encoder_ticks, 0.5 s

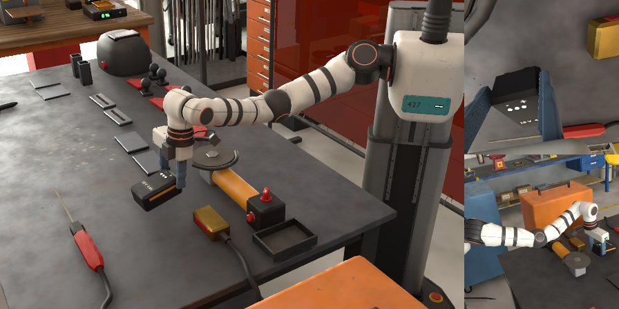R joints 46 54 53 36 -104 9, 396 -590 70, 8 -6 -100, 64 77 1, 72. Torso joints 744. Camera 1432 -191 776, -84 -21 -50, -24 97 -2
2569,2665,2653,2460,870,2146,72,744

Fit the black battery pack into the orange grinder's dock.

2550,2671,2676,2472,871,2159,60,752
